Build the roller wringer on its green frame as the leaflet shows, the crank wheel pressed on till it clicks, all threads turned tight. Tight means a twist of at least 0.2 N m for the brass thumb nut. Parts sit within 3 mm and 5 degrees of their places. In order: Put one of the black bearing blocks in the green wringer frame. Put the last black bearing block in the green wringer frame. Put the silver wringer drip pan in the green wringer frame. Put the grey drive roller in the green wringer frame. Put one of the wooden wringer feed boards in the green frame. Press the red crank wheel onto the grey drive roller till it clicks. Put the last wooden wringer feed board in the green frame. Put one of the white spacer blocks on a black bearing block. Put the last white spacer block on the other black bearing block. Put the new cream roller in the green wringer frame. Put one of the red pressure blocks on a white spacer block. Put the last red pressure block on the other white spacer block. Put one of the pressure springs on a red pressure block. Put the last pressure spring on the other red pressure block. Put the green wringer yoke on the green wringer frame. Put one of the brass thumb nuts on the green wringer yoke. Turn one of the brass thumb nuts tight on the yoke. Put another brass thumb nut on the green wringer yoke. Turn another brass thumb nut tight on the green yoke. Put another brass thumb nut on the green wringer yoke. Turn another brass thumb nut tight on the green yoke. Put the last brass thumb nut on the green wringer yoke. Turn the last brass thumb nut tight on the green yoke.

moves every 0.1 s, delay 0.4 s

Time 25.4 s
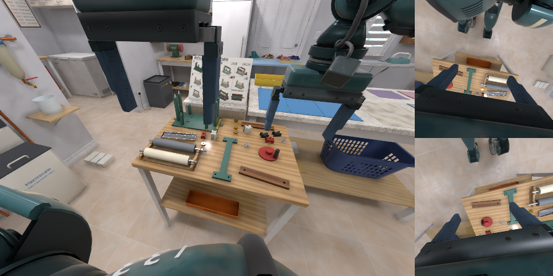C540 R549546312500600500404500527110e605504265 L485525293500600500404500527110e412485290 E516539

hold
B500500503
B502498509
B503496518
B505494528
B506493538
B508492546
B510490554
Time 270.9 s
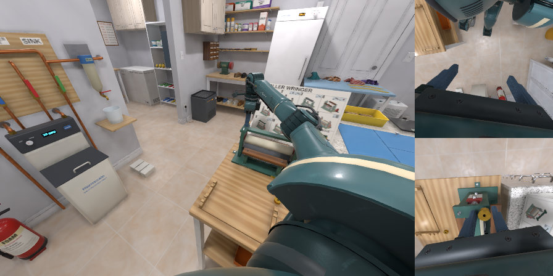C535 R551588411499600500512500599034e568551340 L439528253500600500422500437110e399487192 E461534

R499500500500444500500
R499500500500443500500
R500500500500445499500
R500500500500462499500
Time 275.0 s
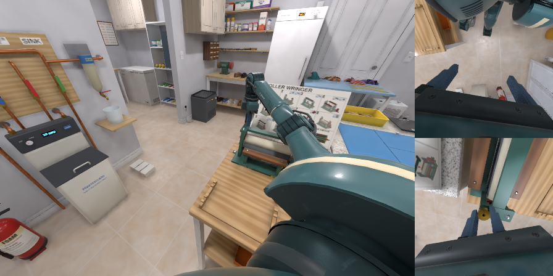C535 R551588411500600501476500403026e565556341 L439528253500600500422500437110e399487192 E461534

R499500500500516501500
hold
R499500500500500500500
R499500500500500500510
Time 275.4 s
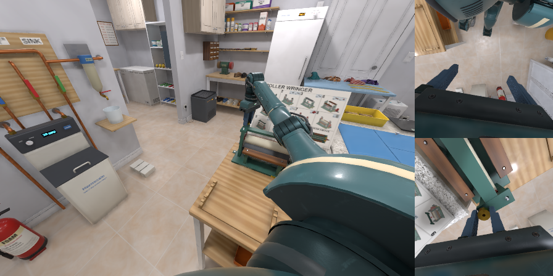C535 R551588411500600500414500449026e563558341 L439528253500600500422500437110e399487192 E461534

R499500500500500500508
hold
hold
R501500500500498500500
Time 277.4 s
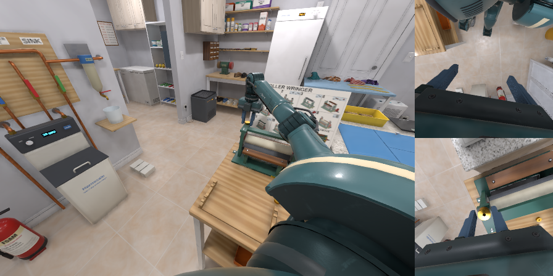C535 R551588411499600500591501459034e567553341 L439528253500600500422500437110e399487192 E461534

R500500500500444500500
R500501500500443500500
R500500500500443500500
R500500500500443500500
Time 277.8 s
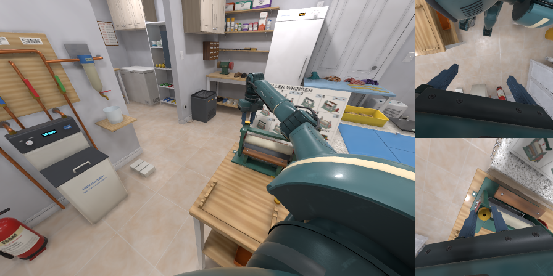C535 R551588411499600500592501539034e568552341 L439528253500600500422500437110e399487192 E461534

R500500500500443500500
R500500500500443500500
R500500500500444500500
R500500500500443500500
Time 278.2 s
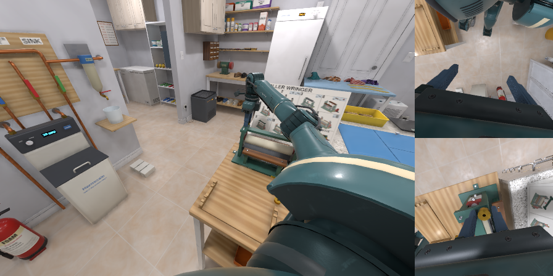C535 R551588411499600500534501594034e568552340 L439528253500600500422500437110e399487192 E461534

R500500500500443500500
R500500500500443500500
R500500500500444500500
R500500500500445499500
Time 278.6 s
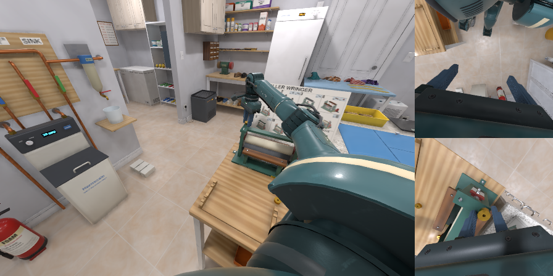C535 R551588411499600500453500589034e569551340 L439528253500600500422500437110e399487192 E461534

R500500500500462499500
R500500500500483500500
hold
hold
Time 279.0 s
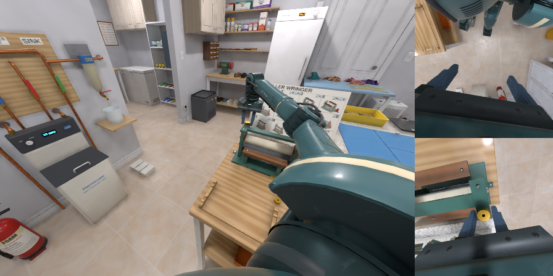C535 R551588411499600500403499526034e570550340 L439528253500600500422500437110e399487192 E461534

R500500500500501500487
hold
hold
hold
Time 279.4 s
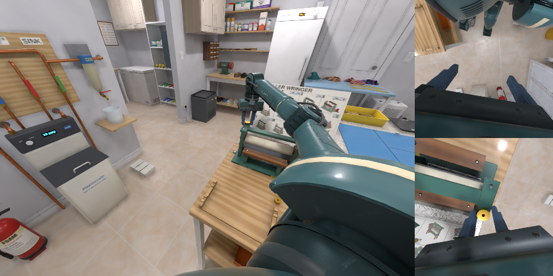C535 R551588411500600500400500501034e570550340 L439528253500600500422500437110e399487192 E461534

R499500500500501500500
R499500500500518500492
R499500500500540500500
R499500500500553500500
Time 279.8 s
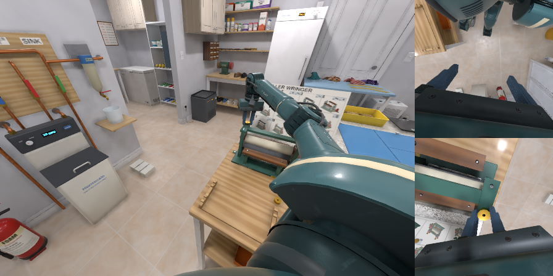C535 R551588411500600500400500502026e570550340 L439528253500600500422500437110e399487192 E461534

R499500500500557501500
R499500500500557501500
R499500500500557500500e496505501
R499500500500557500500
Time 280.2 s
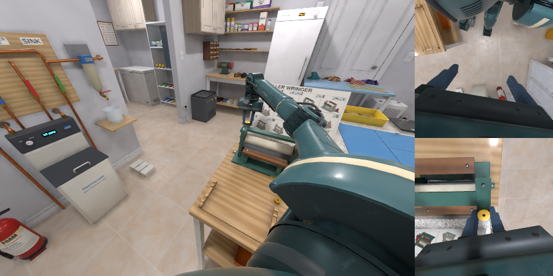C535 R551588411500600500412500548025e569550340 L439528253500600500422500437110e399487192 E461534

R499500500500557500500
R499500500500557501500
R499500500500557501500
R499500500500557500500
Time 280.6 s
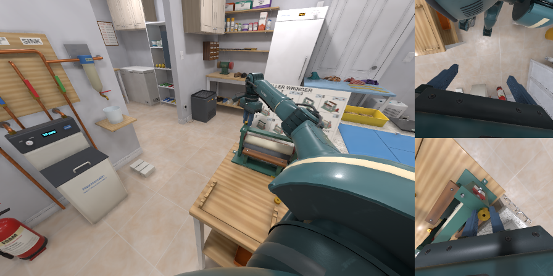C535 R551588411500600499476501597025e568551340 L439528253500600500422500437110e399487192 E461534

R499500499500556500500
R499500499500556500500
R499500499500557500500
R499500499500558500500
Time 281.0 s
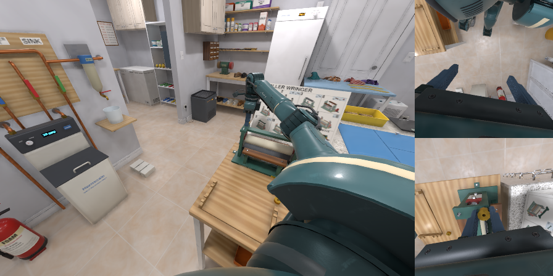C535 R551588411499600499556501583025e567552341 L439528253500600500422500437110e399487192 E461534

R499500499500557500500
R499500499500557500500
R499500499500556500500
R499500499500557500500e496506501
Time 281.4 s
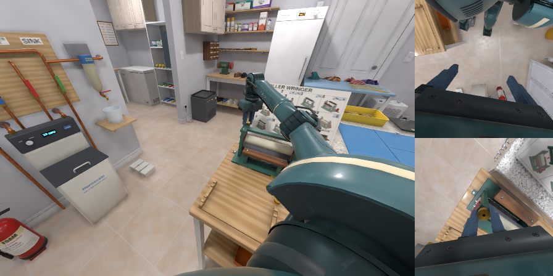C535 R551589411499600500599501515025e568553340 L439528253500600500422500437110e399487192 E461534

R499500499500557501500
R499500499500556501500
R499500499500556500500
R499500500500557500500
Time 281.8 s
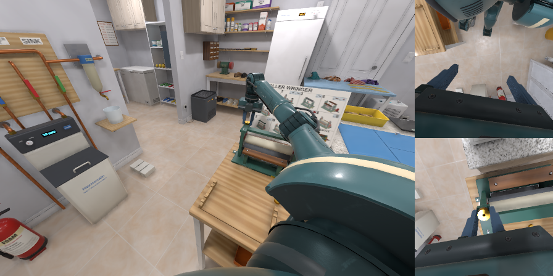C535 R551589411499600500578501437025e567554340 L439528253500600500422500437110e399487192 E461534

R499500500500557501500
R499500500500557501500
R499500500500557500500
R499500500500557500500
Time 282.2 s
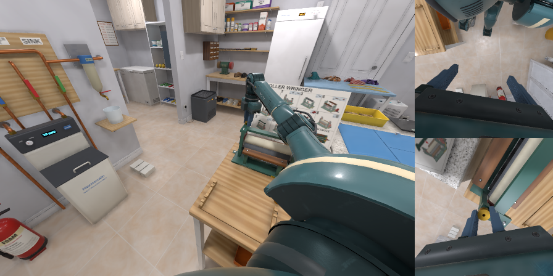C535 R551589411499600500507500400025e566556341 L439528253500600500422500437110e399487192 E461534

R499500500500556500500
R499500500500538500500
R499500500500516500500
hold
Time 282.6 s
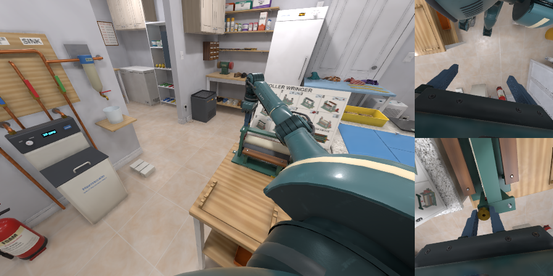C535 R551589411500600500431500428025e565557341 L439528253500600500422500437110e399487192 E461534

hold
R500500500500500500510
R499500500500500500508
R500500500
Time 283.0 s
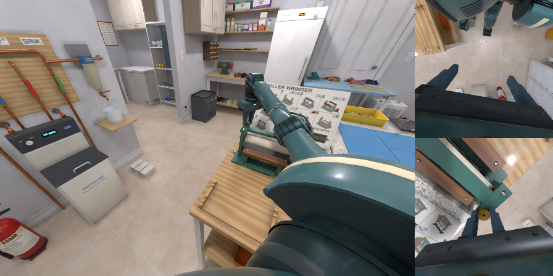C535 R551589411500600500411500455025e564558341 L439528253500600500422500437110e399487192 E461534

hold
R501500500500498500500
R501500500500481500500e500502499
R500500500500459500500
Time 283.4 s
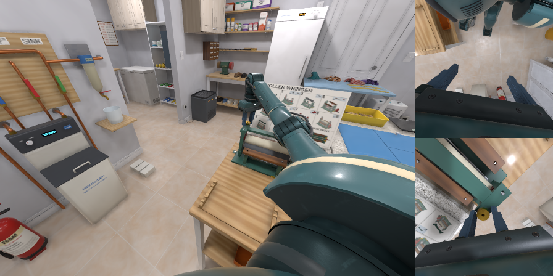C535 R550589411500600500410500456033e564558341 L439528253500600500422500437110e399487192 E461534

R500500500500446500500
R500499500500444500500
R500499500500444500500
R500500500500443500500
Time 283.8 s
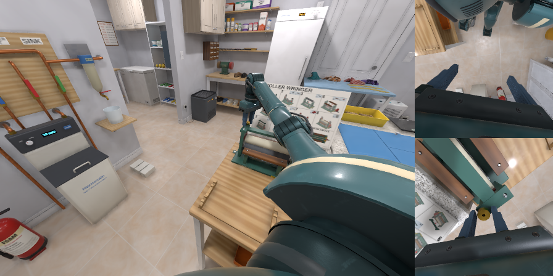C535 R551589411499600500427500432033e564558341 L439528253500600500422500437110e399487192 E461534

R500500500500443500500
R500500500500443500500
R500500500500443500500
R500500500500443500500
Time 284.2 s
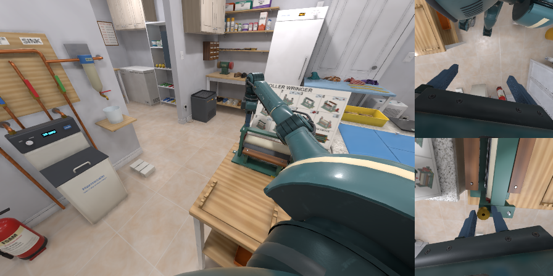C535 R551588411499600500501500400033e566556341 L439528253500600500422500437110e399487192 E461534

R500500500500444500500
R500500500500443500500
R500500500500443500500
R500500500500444500500
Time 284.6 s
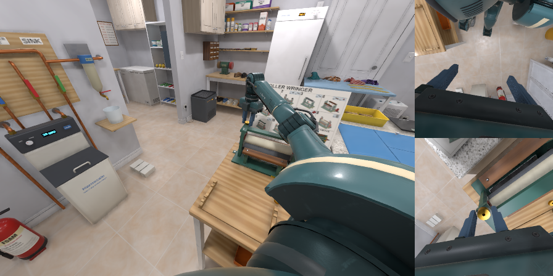C535 R551588411499600500574501433033e567554341 L439528253500600500422500437110e399487192 E461534

R500500500500443500500
R500500500500443500500
R500500500500443500500
R500500500500444500500
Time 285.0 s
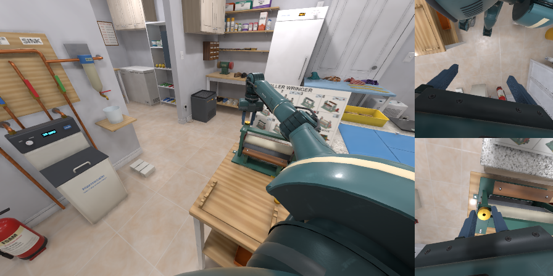C535 R551588411499600500600501509033e568553341 L439528253500600500422500437110e399487192 E461534

R500500500500444500500e500500500
R500500500500443500500
R500500500500443500500
R500499500500442500500
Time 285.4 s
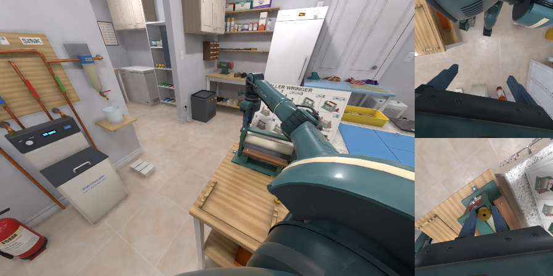C535 R551589411499600499561501580033e568551340 L439528253500600500422500437110e399487192 E461534

R500499500500443500500
R500500500500444500500
R500501500500443500500
R500500500500443500500
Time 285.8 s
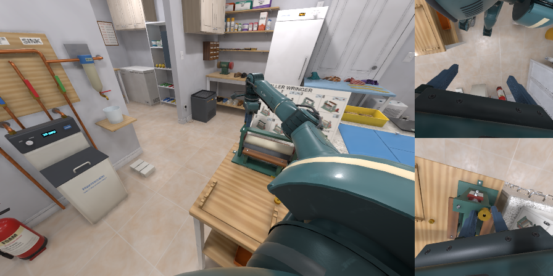C535 R551589411500600500481500598033e569551340 L439528253500600500422500437110e399487192 E461534

R500500500500442500500
R500500501500444500500
R500500500500462499500
R500500500500484499500
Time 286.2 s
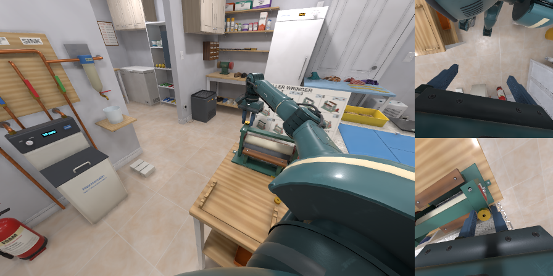C535 R551589411499600500415499553033e570550340 L439528253500600500422500437110e399487192 E461534

R500500500
hold
R500500500500500500487
hold
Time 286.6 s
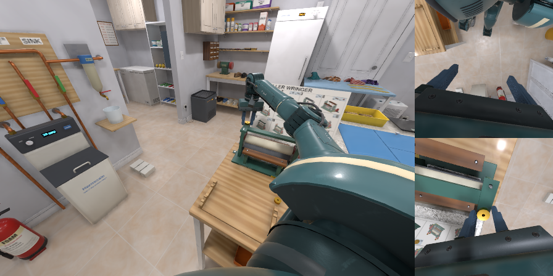C535 R551589411500600500400500500033e570550340 L439528253500600500422500437110e399487192 E461534

hold
R499500500
R499500500500502501500
R499500500500519501493
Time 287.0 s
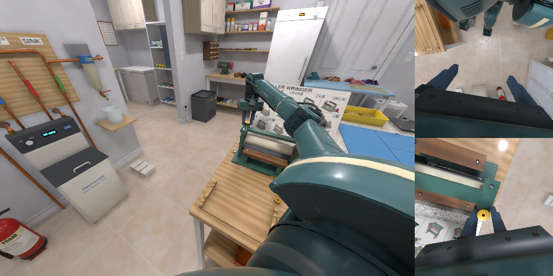C535 R551589411500600500400500500025e570550340 L439528253500600500422500437110e399487192 E461534

R499500500500541500504
R499500500499553500500
R499500500500556500500
R499500500500557500500
R499500500500557500500
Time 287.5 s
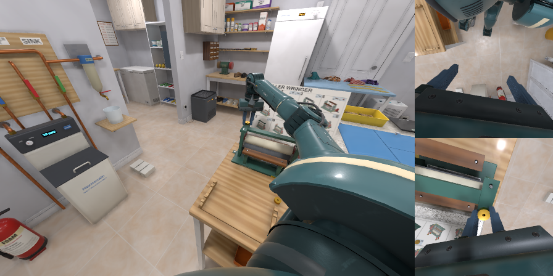C535 R551589411500600500402499519024e570550340 L439528253500600500422500437110e399487192 E461534

R499500500500557500504e497506499
R499500500500557500500
R499500500500557501500
R499500500500556501500
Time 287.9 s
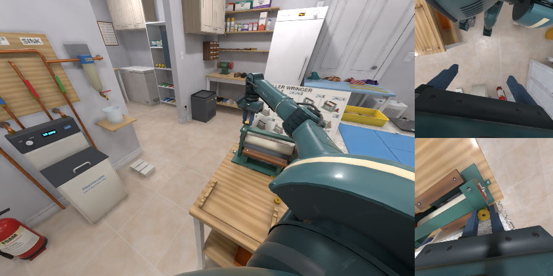C535 R551589411500600500447500585024e569550340 L439528253500600500422500437110e399487192 E461534

R499500500500556500500
R499500500500556500500
R499500500500558500500
R499500500500557500500
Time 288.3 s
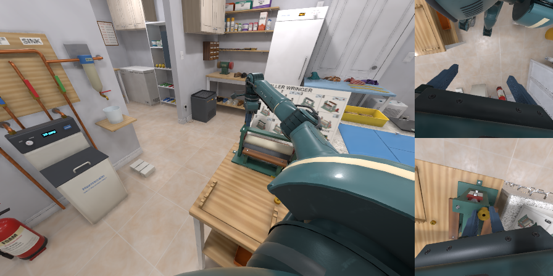C535 R551589411499600499527501596024e568552341 L439528253500600500422500437110e399487192 E461534

R499500500500557500500
R499500500500556500500
R499500500500557500500
R499500500500557500500
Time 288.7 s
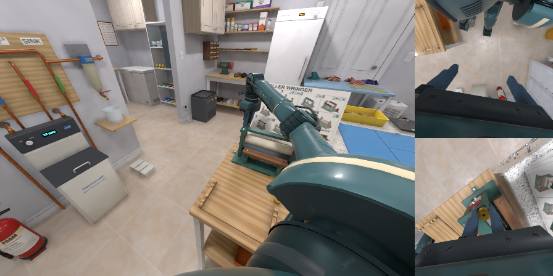C535 R551589411499600499589501545024e567553341 L439528253500600500422500437110e399487192 E461534

R499500500500557500500
R499500500500557500500
R499500500500557500500e497506499
R499500500500557500500
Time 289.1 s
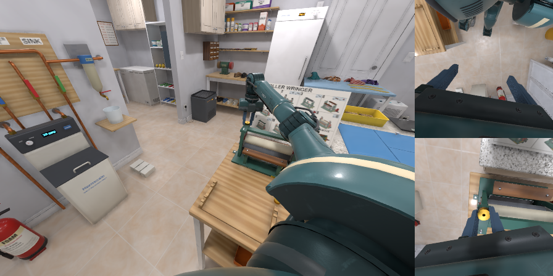C535 R551589411499600500594501466024e567554341 L439528253500600500422500437110e399487192 E461534

R499500500500557500500
R499500500500557500500
R499500500500556500500
R499500500500556500500
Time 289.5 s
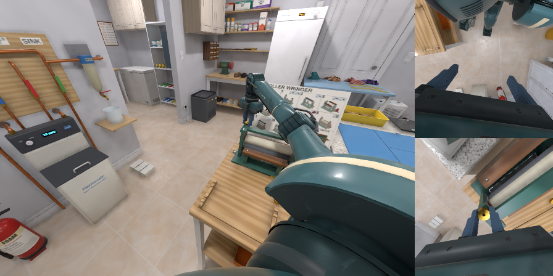C535 R551589411499600500538501408024e566556341 L439528253500600500422500437110e399487192 E461534

R500500500500556500500
R500500500500555500500
R500500500500538500500
R499500500500517500500
